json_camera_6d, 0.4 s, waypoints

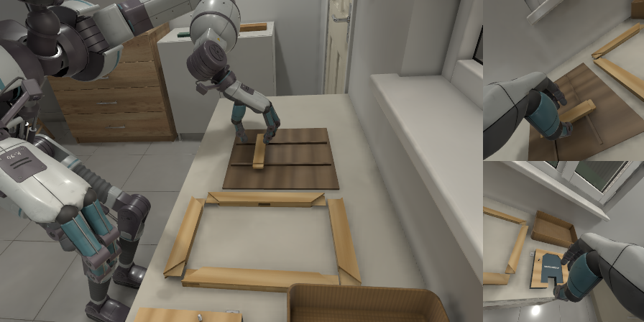R -213 120 437, 9 83 55, 85 22 -47, 54, tips 21 21 153, 30 95 155, 6 96 155. L 41 -71 944, 9 82 56, -99 1 15, 44, tips 21 -26 153, 30 -90 154, 5 -90 154. Camera 548, -9 -83 -55
{"right": {"position": [-0.213, 0.120, 0.437], "rotation": [0.514, -0.512, 0.688, 0.854, 0.225, -0.470], "gripper": 0.054, "thumb": [0.021, 0.021, 0.153], "index": [0.030, 0.095, 0.155], "middle": [0.006, 0.096, 0.155]}, "left": {"position": [0.041, -0.071, 0.944], "rotation": [-0.114, 0.565, -0.817, -0.989, 0.012, 0.146], "gripper": 0.044, "thumb": [0.021, -0.026, 0.153], "index": [0.030, -0.090, 0.154], "middle": [0.005, -0.090, 0.154]}}

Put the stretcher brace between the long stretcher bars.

{"right": {"position": [-0.213, 0.121, 0.437], "rotation": [0.514, -0.511, 0.689, 0.854, 0.226, -0.469], "gripper": 0.054, "thumb": [0.022, 0.020, 0.153], "index": [0.030, 0.094, 0.155], "middle": [0.006, 0.096, 0.155]}, "left": {"position": [0.051, -0.076, 0.961], "rotation": [-0.113, 0.566, -0.817, -0.989, 0.011, 0.145], "gripper": 0.044, "thumb": [0.021, -0.026, 0.153], "index": [0.030, -0.089, 0.154], "middle": [0.005, -0.090, 0.154]}}
